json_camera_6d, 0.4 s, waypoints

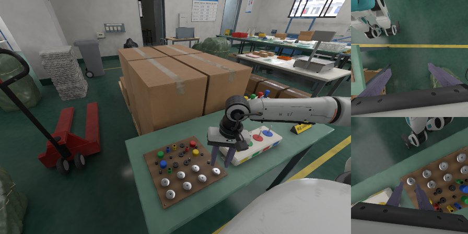R 176 183 543, 0 80 60, -99 -8 12, 41. L -479 199 146, 0 81 59, -82 34 -46, 128. Base. Camera 527, 0 -81 -59
{"right": {"position": [0.176, 0.183, 0.543], "rotation": [-0.144, 0.589, -0.795, -0.990, -0.083, 0.118], "gripper": 0.041}, "left": {"position": [-0.479, 0.199, 0.146], "rotation": [0.576, 0.484, -0.659, -0.818, 0.340, -0.464], "gripper": 0.128}, "base": [0.000, 0.000, 0.000]}

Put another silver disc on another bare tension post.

{"right": {"position": [0.170, 0.191, 0.543], "rotation": [-0.167, 0.581, -0.797, -0.986, -0.100, 0.133], "gripper": 0.041}, "left": {"position": [-0.479, 0.199, 0.146], "rotation": [0.576, 0.484, -0.659, -0.818, 0.341, -0.464], "gripper": 0.128}, "base": [0.000, 0.000, 0.000]}
